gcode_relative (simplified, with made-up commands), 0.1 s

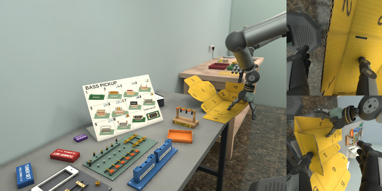R 436 -95 183, 6 79 -61, 5 61 79, 119, tips 0 -68 146, 23 69 147, 0 69 146, -23 69 147. L 367 48 4, 15 0 -99, 99 1 15, 126, tips 0 76 145, 23 -74 147, 0 -74 147, -23 -74 147. Base. Camera 180 1351 516, 56 -77 -31, -81 -58 -4

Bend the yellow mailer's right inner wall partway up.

T1 G91 G1 X0.8 Y2.0 Z0.5 A-1.9 B0.1 C0.0 S119.0
T1 M100 (thumb) 0.0 -1.8 -1.2
T2 G91 G1 X0.0 Y0.0 Z0.0 A0.0 B0.0 C0.0 S117.5
